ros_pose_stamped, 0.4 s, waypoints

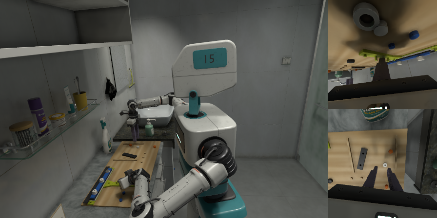R 367 -524 97, 1 0 -100, -43 -90 0, 36. L 457 -149 35, 48 -69 -54, 82 57 0, 0. Base. Camera 296 804 765, -11 -94 -33, -99 13 -7
right_pose: {position: {x: 0.3669, y: -0.5243, z: 0.0975}, orientation: {x: -0.976, y: 0.220, z: -0.003, w: 0.001}}
right_gripper: {position: 0.0364}
left_pose: {position: {x: 0.4574, y: -0.1489, z: 0.0354}, orientation: {x: 0.408, y: 0.778, z: -0.220, w: 0.425}}
left_gripper: {position: 0.0000}
base: {forward: 0.0000, left: 0.0000, turn_left: 0.000}

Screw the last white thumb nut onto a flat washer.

right_pose: {position: {x: 0.3611, y: -0.5363, z: 0.0655}, orientation: {x: -0.982, y: 0.191, z: -0.002, w: -0.002}}
left_pose: {position: {x: 0.4578, y: -0.1471, z: 0.0266}, orientation: {x: 0.407, y: 0.784, z: -0.215, w: 0.417}}
base: {forward: 0.0000, left: -0.0001, turn_left: 0.000}
